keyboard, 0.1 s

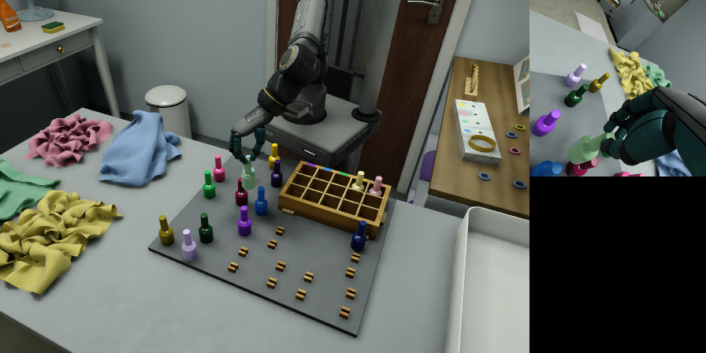R -29 481 649, 0 100 -1, -97 0 -26, 6, tips 13 32 104, 20 49 105, 4 51 105. Base. Camera 1439, 1 64 77, 100 -1 0

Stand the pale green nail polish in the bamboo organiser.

> d22 w6 x6
